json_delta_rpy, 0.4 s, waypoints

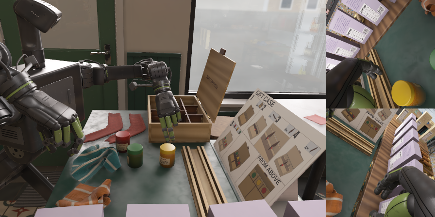R 322 -265 1050, -1 1 -100, 97 26 0, 28, tips 15 25 124, 24 69 125, 6 69 125, -10 40 66, -22 39 59. L 463 109 936, 24 10 -97, -38 92 0, 86, tips 15 4 124, 24 -97 125, 6 -98 125, -10 -40 66, -21 -39 60. Base. Camera 666 -646 1347, -27 88 -38, 95 30 4

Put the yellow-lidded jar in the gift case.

{"right": {"position": {"x": 0.0, "y": 0.0, "z": 0.5}, "thumb": {"thumb_x": -0.1, "thumb_y": 0.1, "thumb_z": -0.3}, "index": {"index_x": 0.0, "index_y": -0.4, "index_z": -0.3}, "middle": {"middle_x": 0.0, "middle_y": 0.1, "middle_z": 0.0}, "ring": {"ring_x": 0.0, "ring_y": 0.0, "ring_z": 0.1}, "little": {"little_x": 0.3, "little_y": -0.1, "little_z": -0.7}}, "left": {"position": {"x": 2.9, "y": -8.6, "z": -7.1}, "rotation": {"roll": -0.2, "pitch": -0.2, "yaw": 0.0}, "thumb": {"thumb_x": 0.1, "thumb_y": -0.6, "thumb_z": -0.1}, "index": {"index_x": 0.0, "index_y": -0.1, "index_z": 0.0}, "middle": {"middle_x": 0.4, "middle_y": 0.4, "middle_z": -0.1}, "little": {"little_x": 0.3, "little_y": 0.0, "little_z": 0.2}}}
